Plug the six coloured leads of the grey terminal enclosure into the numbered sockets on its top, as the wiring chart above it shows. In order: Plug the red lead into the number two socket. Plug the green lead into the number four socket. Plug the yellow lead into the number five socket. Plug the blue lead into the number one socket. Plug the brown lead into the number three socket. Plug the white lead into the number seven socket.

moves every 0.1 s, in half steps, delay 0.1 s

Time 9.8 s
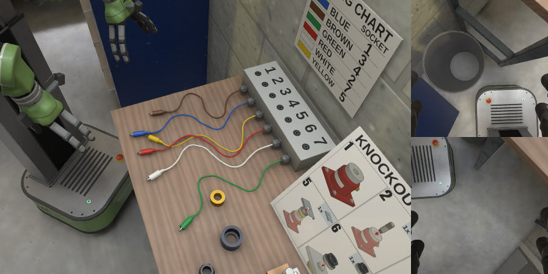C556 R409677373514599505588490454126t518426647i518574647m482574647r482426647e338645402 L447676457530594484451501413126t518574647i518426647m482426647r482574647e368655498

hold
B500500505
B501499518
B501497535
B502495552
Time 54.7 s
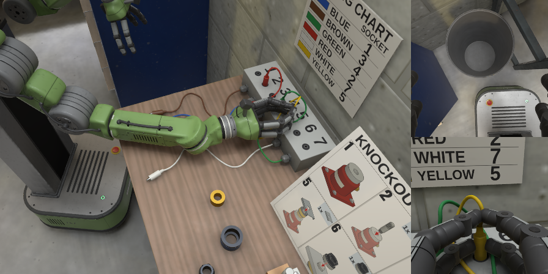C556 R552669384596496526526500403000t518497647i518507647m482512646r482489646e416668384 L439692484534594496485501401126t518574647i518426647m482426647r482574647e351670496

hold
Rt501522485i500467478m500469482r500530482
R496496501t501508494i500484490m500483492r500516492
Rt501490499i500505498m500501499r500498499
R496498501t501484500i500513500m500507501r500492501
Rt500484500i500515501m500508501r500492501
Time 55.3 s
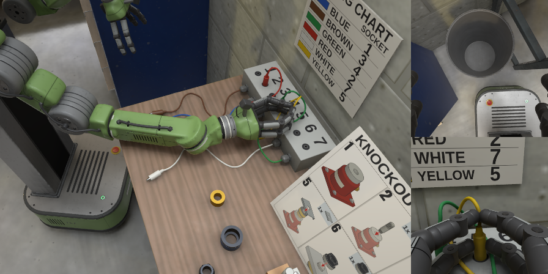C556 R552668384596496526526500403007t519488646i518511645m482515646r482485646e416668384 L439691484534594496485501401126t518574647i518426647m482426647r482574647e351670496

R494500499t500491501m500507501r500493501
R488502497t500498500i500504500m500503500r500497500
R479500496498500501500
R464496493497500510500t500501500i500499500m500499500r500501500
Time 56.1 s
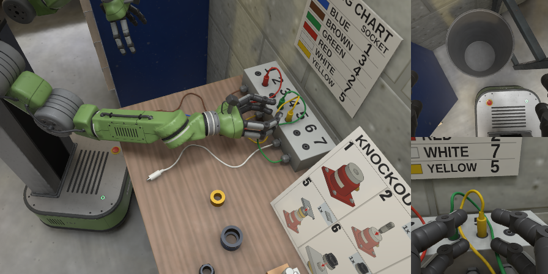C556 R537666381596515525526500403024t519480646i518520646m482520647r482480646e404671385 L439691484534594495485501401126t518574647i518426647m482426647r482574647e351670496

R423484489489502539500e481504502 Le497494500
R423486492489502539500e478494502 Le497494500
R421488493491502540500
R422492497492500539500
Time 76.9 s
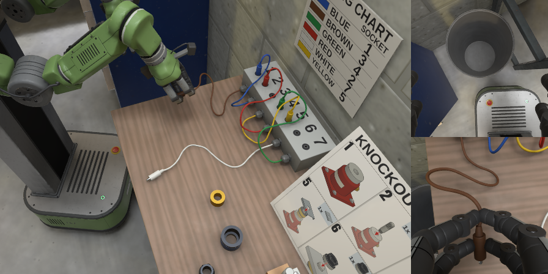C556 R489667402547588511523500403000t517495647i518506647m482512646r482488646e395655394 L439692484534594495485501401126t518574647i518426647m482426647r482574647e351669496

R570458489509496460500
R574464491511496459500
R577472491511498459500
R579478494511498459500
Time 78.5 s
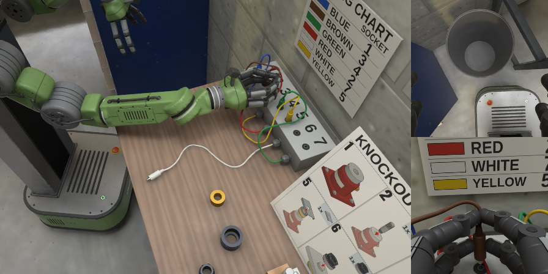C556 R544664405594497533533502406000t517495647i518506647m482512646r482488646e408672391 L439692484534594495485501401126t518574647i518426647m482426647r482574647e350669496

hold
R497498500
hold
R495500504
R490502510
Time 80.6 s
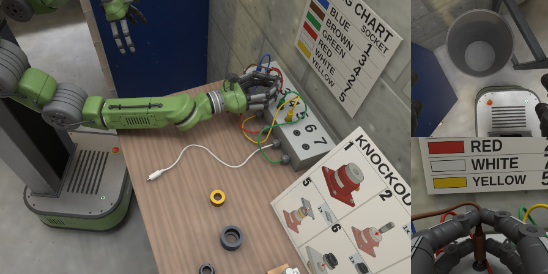C556 R544666405594496533533501406000t517495647i518506647m482512646r482488646e408672391 L439692484534594495485501401126t518574647i518426647m482426647r482574647e350669496

R496498498
R488500494502500496500
R482502486501500494500
R480504477495496491500
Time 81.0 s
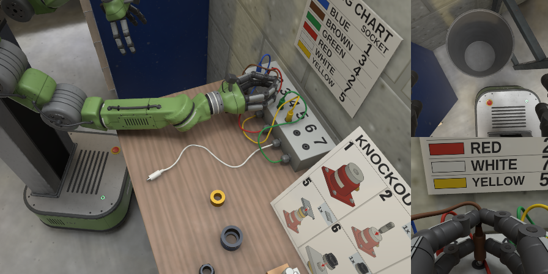C556 R542666403594494533533501406000t517495647i518506647m482512646r482488646e406673390 L439692484534594495485501401126t518574647i518426647m482426647r482574647e350669496

R484498472491492489500
R494498469489490489500
R501500472488488491500
R503498478489486493500
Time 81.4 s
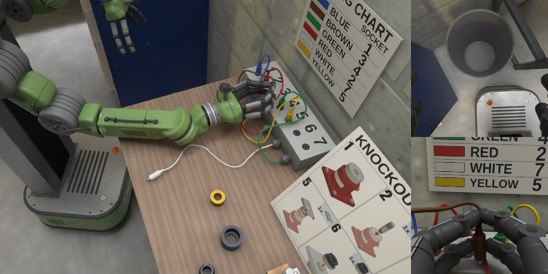C556 R541666398591490540539492408000t517495647i518506647m482512646r482488646e408673387 L439691484534594495485501401126t518574647i518426647m482426647r482574647e350669496

R501498489492486496500
R499498508500486500500
R500498523506486505500
R506496534513490507500
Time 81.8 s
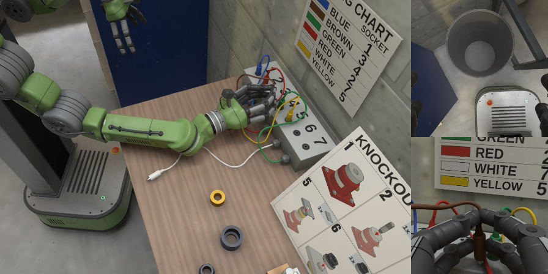C556 R541666399586490549549491413000t517495647i518506647m482512646r482488646e411671384 L439691484534594496485501401126t518574647i518426647m482426647r482574647e350669496

R511496534513496507500
R512498526512502509500
R509496515508502507500
R503498508
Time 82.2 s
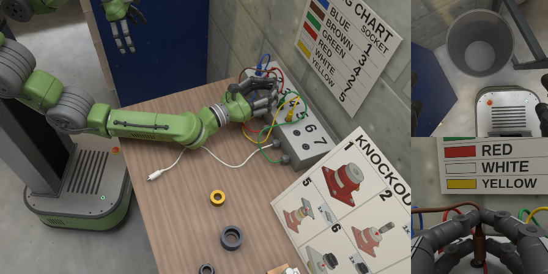C556 R544666404586490549550500413000t517495647i518506647m482512646r482488646e413670386 L439692484534594495485501401126t518574647i518426647m482426647r482574647e350669496

hold
R497498500500502500500
hold
hold
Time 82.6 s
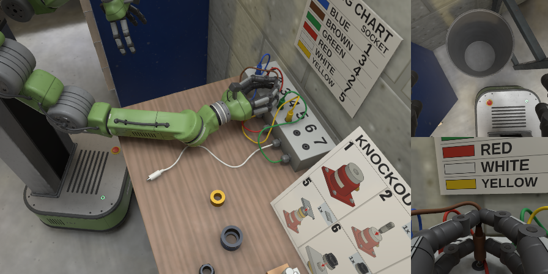C556 R544666404587491549549501413000t517495647i518506647m482512646r482488646e413670386 L439691484534594496485501401126t518574647i518426647m482426647r482574647e350669496

R488490501498502504500
R475480504496508508500
R467470516495516509500
R466466528495520509500
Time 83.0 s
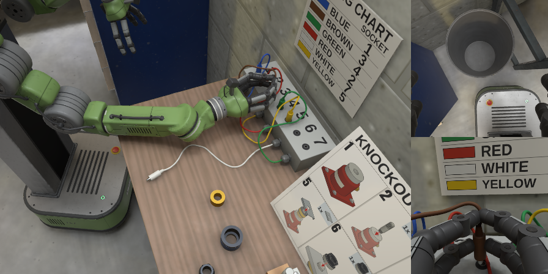C556 R541664404589495545545502411000t517495647i518506647m482512646r482488646e410672387 L439692484534594496485501401126t518574647i518426647m482426647r482574647e350669496

R469474542496522505500
R473490546502520499500
R481512537510514490500
R486526521515510486500
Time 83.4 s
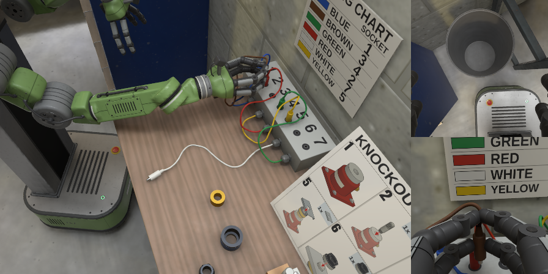C556 R535660413595495531532503405000t517495647i518506647m482512646r482488646e399675394 L439691484534594495485501401126t518574647i518426647m482426647r482574647e351669496

R492524506513506490500
R494510499505504496500
R497498500
hold
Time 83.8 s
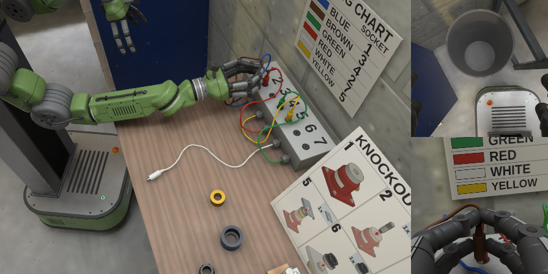C556 R534664414596490528528506404000t517495647i518506647m482512646r482488646e397677395 L439692484534594496485501401126t518574647i518426647m482426647r482574647e351669496

hold
R506504488507494499500
R515510473512490499500
R525510460504486499500
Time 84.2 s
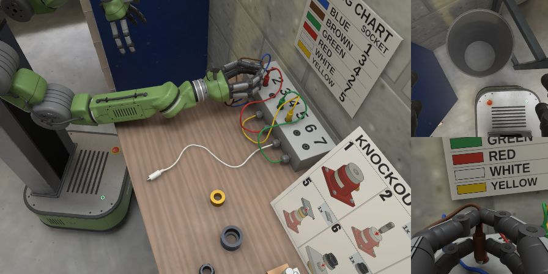C556 R536665412594488531532510406000t517495647i518506647m482512646r482488646e400677394 L439692484534594495485501401126t518574647i518426647m482426647r482574647e351669496

R530506457494484499500
R530500464488484501500
R527500476485486504500
R520496490486490505500
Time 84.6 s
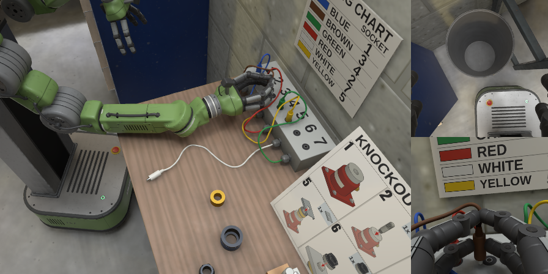C556 R542666405591491541542505409000t517495647i518506647m482512646r482488646e409674389 L439691484534594495485501401126t518574647i518426647m482426647r482574647e350669496

R513496497489494506500
R508496501
hold
hold
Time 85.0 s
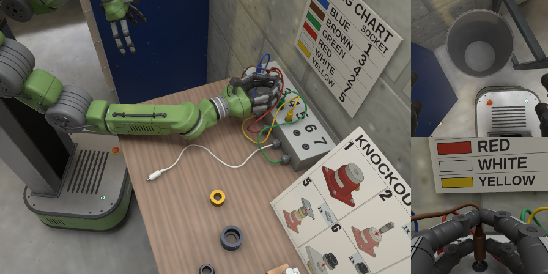C556 R545665405590496544544501410000t517495647i518506647m482512646r482488646e412671388 L439692484534594495485501401126t518574647i518426647m482426647r482574647e350669496

hold
R496502501
R496508501
R496514501
R497516500
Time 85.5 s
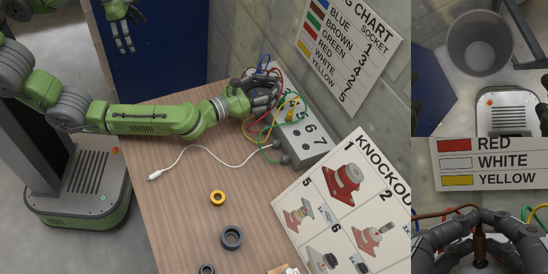C556 R544667405590495544544501410000t517495647i518506647m482512646r482488646e412672388 L439691484534594495485501401126t518574647i518426647m482426647r482574647e350669496

R497524500
R497534500
R497540500
R496546498
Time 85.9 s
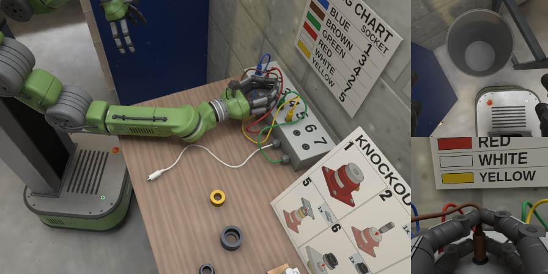C556 R544668405589493544544501410000t517495647i518506647m482512646r482488646e412672388 L439691484534594495485501401126t518574647i518426647m482426647r482574647e351669496

hold
hold
hold
R497522500
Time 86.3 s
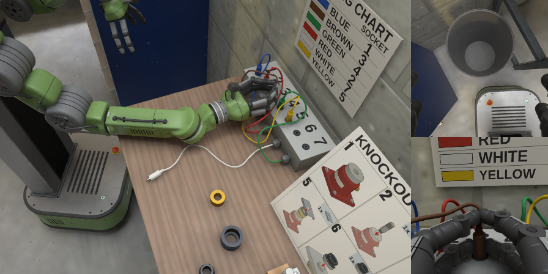C556 R544669405589493544544501410000t517495647i518506647m482512646r482488646e412672388 L439691484534594495485501401126t518574647i518426647m482426647r482574647e351669496

R497506500
R497498500
R497492500
R496490498
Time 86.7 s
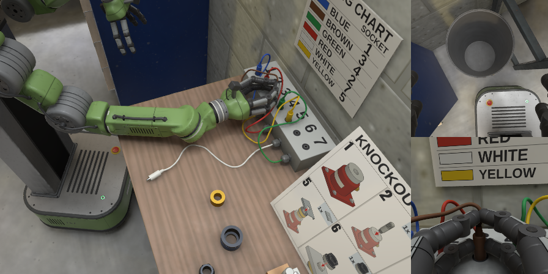C556 R544669405590495544544501410000t517495647i518506647m482512646r482488646e412672388 L439692484534594495485501401126t518574647i518426647m482426647r482574647e351669496

hold
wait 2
R497494500t501523486i500467477m500469482r500532482
R497496500t501508493i500484489m500483491r500517491
Rt501491499i500506498m500501499r500499499
